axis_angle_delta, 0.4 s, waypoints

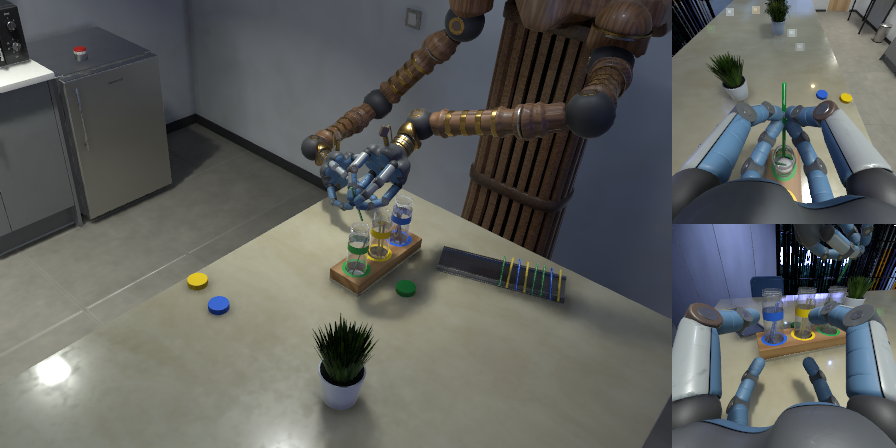R 644 -176 129, 28 96 0, 68 -20 -70, 97, tips 0 -58 179, 59 0 179, 0 58 179, -59 -1 179. L 875 -18 273, 91 3 -41, 31 -70 64, 8, tips 0 14 177, 14 0 177, 1 -13 177, -13 1 177. Base. Camera 1910 758 1123, -63 -51 -58, -66 75 6

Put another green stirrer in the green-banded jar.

right position: 0.0 0.1 0.0; gripper: 9.8; thumb: 0.0 -0.1 -0.1; index: 0.0 0.1 -0.1; middle: 0.0 0.1 0.0; ring: 0.0 0.0 0.0
left position: 0.3 0.1 -0.3; gripper: 0.0; thumb: 0.0 -0.6 -0.3; index: -0.9 0.6 -0.5; middle: -0.4 0.9 -0.5; ring: 0.9 -0.5 -0.5
base: 0.0 -0.1 0.0
